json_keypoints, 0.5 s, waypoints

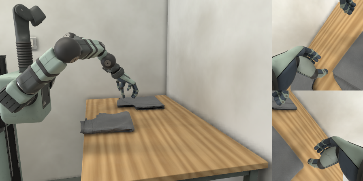R 533 -50 175, -1 5 -100, 99 12 -1, 31, tips 13 18 104, 17 61 105, 3 61 105, -11 62 102. L 527 146 173, 0 -5 -100, -99 17 0, 35, tips 13 -16 105, 17 -63 105, 4 -63 105, -11 -64 102. Base. Camera 427 -1111 419, 13 97 -20, 99 -14 -1
{"right": {"points": [534.3, -55.8, 294.5, 507.4, -52.7, 174.8, 558.2, -46.4, 174.5], "thumb": [12.8, 17.5, 104.5], "index": [17.5, 61.3, 105.2], "middle": [3.5, 61.3, 104.8], "ring": [-11.0, 62.2, 101.9]}, "left": {"points": [527.0, 151.8, 292.9, 499.5, 150.2, 173.0, 553.7, 141.1, 173.2], "thumb": [12.7, -15.7, 104.5], "index": [17.3, -63.2, 105.0], "middle": [3.5, -63.3, 105.5], "ring": [-10.6, -63.5, 102.5]}, "base": [0.0, 0.0, 0.000]}

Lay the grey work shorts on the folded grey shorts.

{"right": {"points": [557.0, -53.2, 192.3, 512.6, -47.3, 76.3, 577.4, -55.7, 69.6], "thumb": [12.8, 10.2, 104.5], "index": [17.5, 68.7, 105.2], "middle": [3.5, 68.4, 104.7], "ring": [-11.0, 69.3, 101.9]}, "left": {"points": [557.2, 150.1, 192.3, 514.8, 144.0, 75.5, 577.6, 126.5, 71.9], "thumb": [12.7, -10.4, 104.5], "index": [17.3, -68.3, 105.0], "middle": [3.5, -68.4, 105.4], "ring": [-10.5, -68.7, 102.4]}, "base": [-0.1, 0.0, 0.000]}
